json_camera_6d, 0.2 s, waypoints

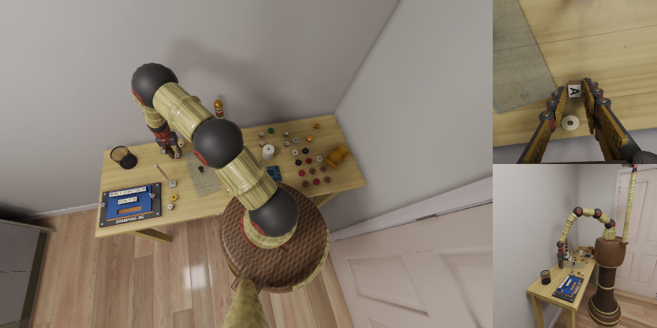R -390 -58 1162, -1 43 90, -100 8 -4, 28. Camera 1070, 1 -43 -90
{"arm": {"position": [-0.390, -0.058, 1.162], "rotation": [0.088, 0.897, -0.433, -0.996, 0.077, -0.044], "gripper": 0.028}}

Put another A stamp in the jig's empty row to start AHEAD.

{"arm": {"position": [-0.389, -0.056, 1.164], "rotation": [0.078, 0.899, -0.431, -0.997, 0.069, -0.035], "gripper": 0.028}}
